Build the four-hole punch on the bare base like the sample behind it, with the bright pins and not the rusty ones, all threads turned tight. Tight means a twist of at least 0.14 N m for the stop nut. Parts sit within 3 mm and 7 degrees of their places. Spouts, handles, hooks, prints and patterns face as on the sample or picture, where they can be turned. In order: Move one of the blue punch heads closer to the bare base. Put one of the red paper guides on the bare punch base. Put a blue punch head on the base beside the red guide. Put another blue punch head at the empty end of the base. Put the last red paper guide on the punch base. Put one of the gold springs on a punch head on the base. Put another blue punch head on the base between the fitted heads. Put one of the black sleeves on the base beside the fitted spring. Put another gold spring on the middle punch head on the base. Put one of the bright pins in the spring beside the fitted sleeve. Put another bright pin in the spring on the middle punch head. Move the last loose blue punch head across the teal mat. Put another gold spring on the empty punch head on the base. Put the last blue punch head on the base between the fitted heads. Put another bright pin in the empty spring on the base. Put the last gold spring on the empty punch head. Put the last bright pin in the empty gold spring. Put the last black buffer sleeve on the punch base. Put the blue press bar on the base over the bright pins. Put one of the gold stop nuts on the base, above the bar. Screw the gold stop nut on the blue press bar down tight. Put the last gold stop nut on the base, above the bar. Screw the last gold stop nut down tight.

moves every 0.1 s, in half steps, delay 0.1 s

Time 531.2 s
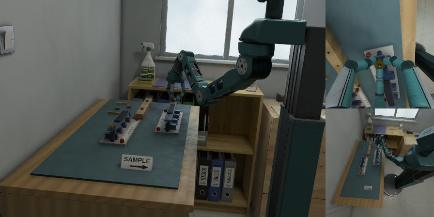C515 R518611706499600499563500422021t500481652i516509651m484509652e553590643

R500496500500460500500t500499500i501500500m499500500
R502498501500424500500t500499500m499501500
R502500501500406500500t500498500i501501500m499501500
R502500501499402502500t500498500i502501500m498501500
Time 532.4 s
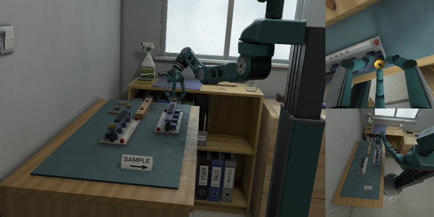C515 R518611706499600500584501554034t500474653i522512653m478513652e555568655

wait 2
R502502501t500503500i497498500m501499501
Rt500505500i495497500m503498501
R500502500t500506500m504498500
Rt500505500i495497500m505497500
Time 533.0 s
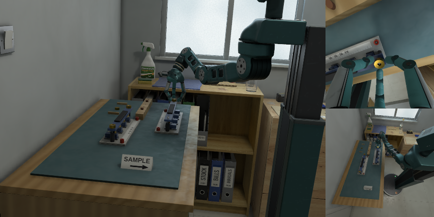C515 R518611706499600500584501553028t500478653i518511653m480512653e555568656

Rt500501499i499499499m502499499
R500500500500508500500t500504498i495497497m505497498
R502500501501540498500t500507497i491495495m508495496
R502500501501576498500
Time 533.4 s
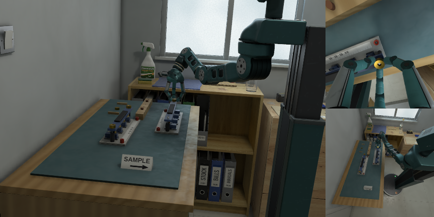C515 R518611707500600500587501548023t500480652i516509652m483510652e556571655

R501500498500594500500t500507497
R501500498500598500500t500508497m508495496
R501500498500598500500i492495496m509495495
R498500499500598500500t500509496i491494496m510494495
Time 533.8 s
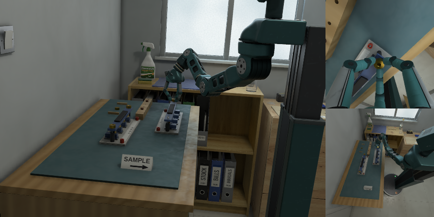C515 R518611706500600500598500482021t500480652i515509651m483510652e556585648

R498500499500598500500t500510495i490494495m511493494
R500498500500590500500t500509496m511493494
R500498500500558500500t500509496
Rt500508497i492495496m509494496
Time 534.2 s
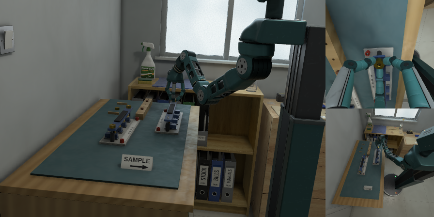C515 R518611706499600499566500425021t500481652i515509652m483510652e553590643

Ri491494496m510493495
Ri492495496m509494495
Rt500506497i493496497m507495496
Rt500502499i498499499m503498499
R499496502500494500500t500499500i501500500m499500500
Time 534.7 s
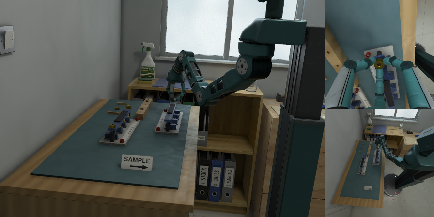C515 R518611706500600500563500423021t500480652i515509652m483510652e553590643

R500498500500460500500t500499500i501501500m499501500
R500498500500424500500t500498500i501501500m499501500
R500500500500406500500t500497500i502501500m498501500
R500500500499402502500t500496500i503502500m497502500
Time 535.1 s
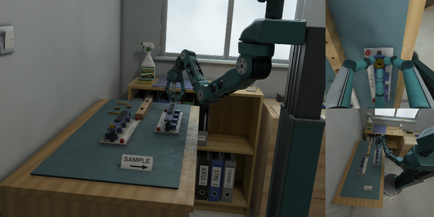C515 R518611706500600500587500451026t500478652i517510652m482511652e555587647

R500500500499402502500t500497500i504502500
R500500500500402500500m498501500
R500500500500402500500i503501500
R500500500499410502500m499501500
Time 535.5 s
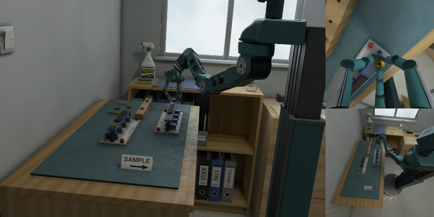C515 R518611706501600500598500522033t500475652i521512652m479512652e556575653

R500498500499444502500
hold
hold
R500502500500500500500
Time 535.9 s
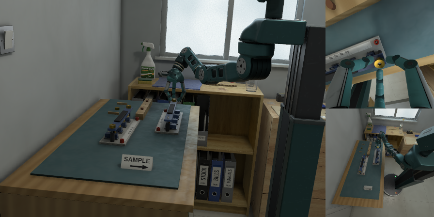C515 R518610706500600499585501553034t500475652i522513652m478513652e555567656

hold
R500500500
Rt500502500i498499500m502499500
Rt500504500i496498500m504498500
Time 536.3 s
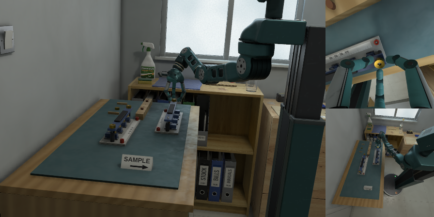C515 R518611706500600499585501553034t500475652i522513652m478513652e555567656

R500502500t500504500
Rt500504500i496498500m504498500
Rt500504500i496498500m504498500
Rt500502500i498499500m502499500
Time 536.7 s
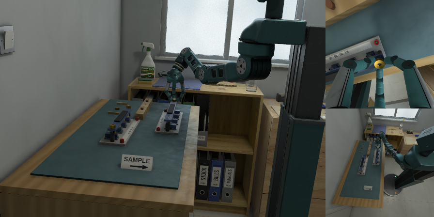C515 R518611706500600499585501553024t500480652i517510652m482510653e555567656

R500500500500506500500t500503499i496498498m504498498
R502500501500540500500t500506497i492495496m508495496
R502500501500578500500t500509496i489494494m511493494
R500500500501594498500
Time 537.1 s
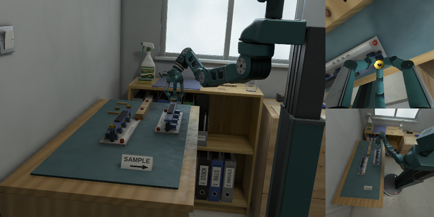C515 R518611706500600499593501535021t500480652i516509652m484509652e556571655

R500500500501596498500
R500500500500598500500t500508496i491495495
R500498500500598500500
R500498500500598500500
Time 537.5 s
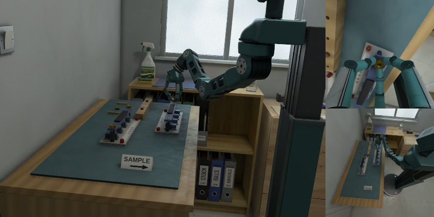C515 R518611706500600499590500457021t500481652i516509651m484509652e555587647

R500498500500592500500
R500498500501558498500
hold
Rt500506497i493496496m508495495
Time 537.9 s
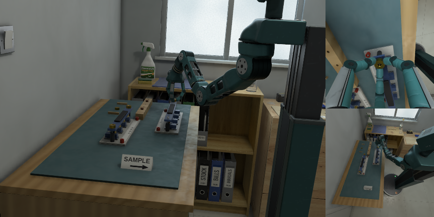C515 R518611706500600499563500422021t500481652i516509651m484509652e553590643

hold
Rt500505498i494496497m507496497
Rt500502499i498499499m502498499
R502496501500494500500t500499500i501500500m500500501
R502496501500460500500t500499500m499500500
R500498500500424500500t500498500i502501500m499501500
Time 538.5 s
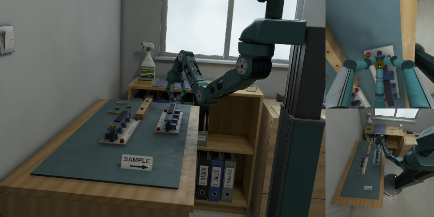C515 R518611706500600499567499426024t500480652i517510651m482510653e553589644

R500500500499406502500t500498500i502501500m498501499
R502500501499402502500t500497500i503502500m498501499
R500500500499402502500m497502500
R500500500499402502500t500498500i503502500
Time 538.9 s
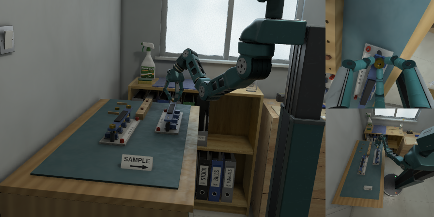C515 R518611706500600500599500485029t500477652i519511651m481511652e556582650

R500500500499402502500i502501501
R500500500501410503500t500499501i502501501
R500498500501444503500t500499501
R498500499500478500500m499501500
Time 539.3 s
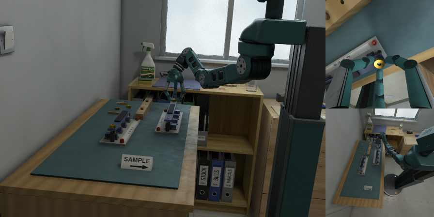C515 R518611706499600500587501550033t500475652i522513652m479512652e555569655

hold
R500500500
Rt500504499i498499500m502499500
Rt500506499i496498500m504498500
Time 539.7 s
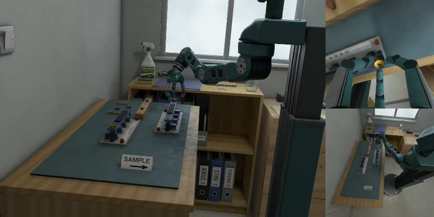C515 R518611706500600499584501554034t500475653i522513652m478513652e555567656

R500502500t500505500
Rt500504500i496498500m504498500
Rt500499500i496498500m504498500
Ri496498500m504498500
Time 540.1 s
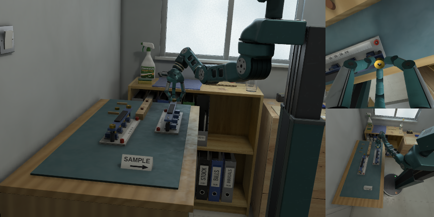C515 R518611706500600499584501554025t500480653i518510652m482510652e555567656

R502500501500508500500t500504499i497498499m502499499
R500500500500540500500t500508497i493496496m507496496
R500502500500576500500t500512496i488493493m511494494
R500500500500594500500
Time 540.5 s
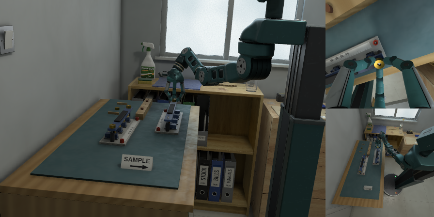C515 R518611706500600499593500536022t500480652i516509652m484510652e556576653

R501500498500598500500t500510496
R501500498500598500500
R500500500498598499500
R500500500499598497500
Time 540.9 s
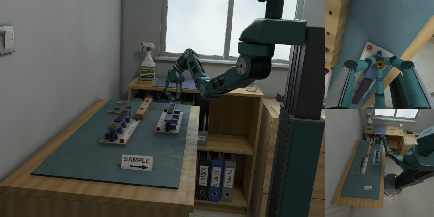C515 R518611706499600499594501465021t500481652i516509652m484509652e556587647

R500500500501592498500
R500498500502556501500
R500498500500520500500t500508497i491496496m509495496
Rt500507497i493497496m508496496
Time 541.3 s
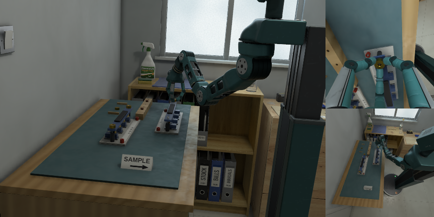C515 R518611706499600500563501423021t500481652i516509652m484509652e553590643

Ri493497497m507496496
Rt500505498i495498498m506497498
Rt500502499i498499499m502499499
R500498500500494500500t500499500i500500499m499500500
R500498500500460500500t500499500i501500500
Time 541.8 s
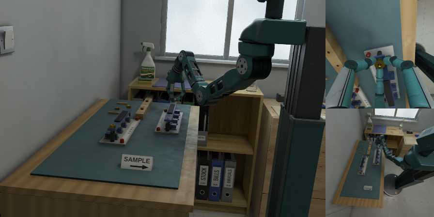C515 R518611706499600499563500423022t500481652i516509652m483510652e553590644

R500498500500424500500t500498500i501501500m499501500
R501500498500406500500t500497500i502501500m498501500
R502500501499402502500t500495500i504503500m496502500
R502500501499402502500
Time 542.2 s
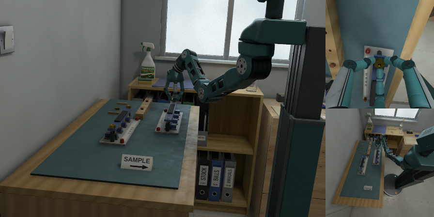C515 R518611706500600499595499468027t500478652i518511652m481511652e556585649

R500498500501404503500
R500500500502402501500
R499500502500408500500
R498498499499442502500
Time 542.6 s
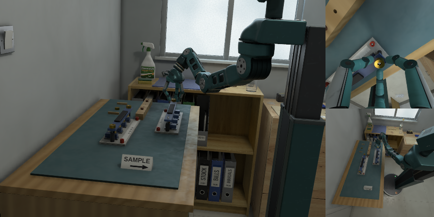C515 R518611706500600500592500538034t500474652i522512652m478513652e555570655

Ri501500500
R501502498500498500500
R502500501
hold
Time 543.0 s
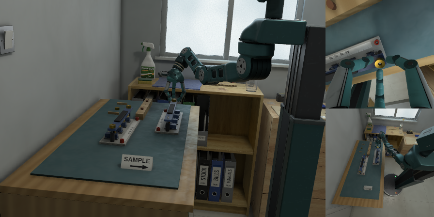C515 R518611706499600499585501553035t500474652i522513652m478513652e555568655

Rt500503500i498499500m502499500
R500502500t500505500i496498500m504498500
Rt500505500
R500502500t500505500i496498500m504498500
Rt500505500i496498500m504498500
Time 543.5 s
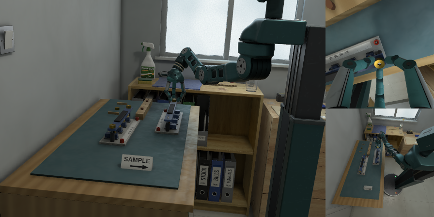C515 R518611706499600499585501553027t500479653i519511652m481511652e555568656

Rt500499500i496498500m504498500
R500500500500506500500t500503499i498499499m503498499
R502502501500540500500t500507496i493496496m507496496
R500502500501576498500t500511495i489494494m511494494
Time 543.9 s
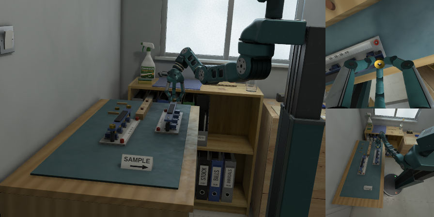C515 R518611706500600499587501549023t500480653i517510652m483510653e556571655

R500500500501594498500t500511495
R500500500500598500500
R500500500500598500500
R500498500500598500500
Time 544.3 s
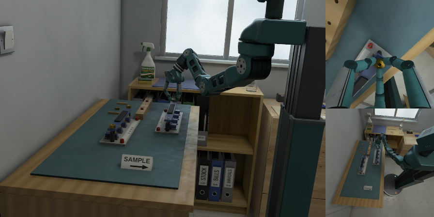C515 R518611706500600499598500482021t500481652i516509651m484509652e556585648

R500500500500598500500m510493495
R500500500500590500500
R500498500500556500500
R500498500500522500500
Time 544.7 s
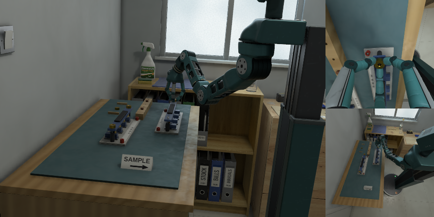C515 R518611706499600499566500425021t500481652i516509651m484509652e553590644

hold
Rm510493494
Rt500507497i493496497m508495496
Rt500503499i498498499m503498499
R500496500501494498500t500499500i501500500m499500500
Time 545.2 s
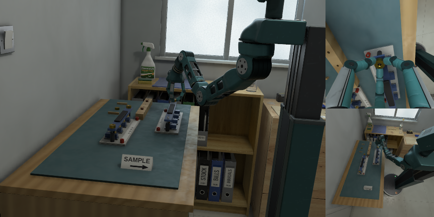C515 R518611706499600499563500422021t500481652i516509652m484509652e553590643

R502498501500460500500t500499500m499501500
R502498501500422500500t500498500i501501500m499501500
R502500501500406500500t500498500i502501500m498501500
R500500500499402502500t500496500i503502500m497502500
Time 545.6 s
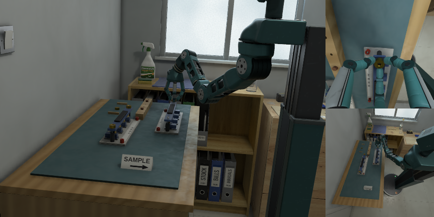C515 R518611706500600500591500459026t500478653i518510652m482511652e555587647

R500500500499402502500
R500500500499402502500i502501500m497502500
R500500500500404500500i502501501
R499498502501410503500
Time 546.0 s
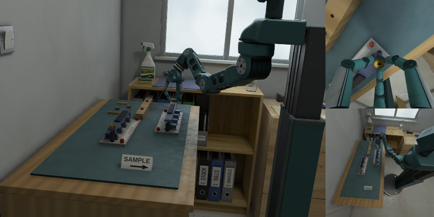C515 R518611706500600499595500530033t500475653i521512652m478513652e556575653

R498498499501442503500i502501500
hold
hold
R500500500500500500500
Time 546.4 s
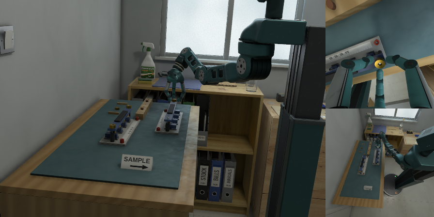C515 R518611706499600500584501553035t500475653i522513652m478513653e555568655

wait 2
Rt500503500i498499500m502499500
R502502501t500505500i497498500m504497500
Rt500505500
Rt500505500i496498500m505497500
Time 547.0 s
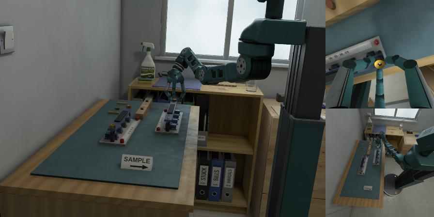C515 R518611706499600500584501553028t500479653i520512652m481511653e555568655

Rt500501500m505497500
R500500500500508500500i496498501
R499500502501540498500t500502499i499499500m501499499
R499500502501576498500t500506498i496498498m505497497
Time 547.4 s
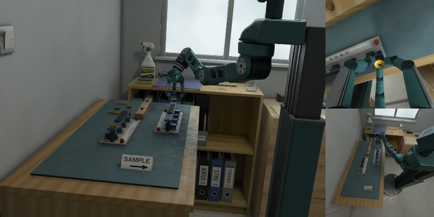C515 R518611706500600500590500543023t500479653i517510653m484510653e556571654

R500502500500594500500t500510496i492495495m510494495
R500500500500598500500t500513495i490494494m513492493
R500500500500598500500t500512495
R500500500500598500500t500511495
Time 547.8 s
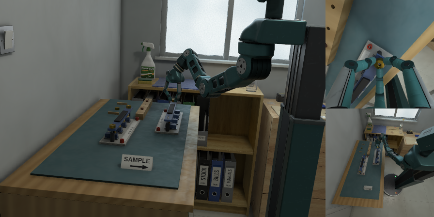C515 R518611706500600500596500474021t500481653i516509651m484509652e556585648

R500500500500598500500m513492493
R500500500500590500500
R500498500500556500500
R500498500501522498500t500509496i493496496m510493494
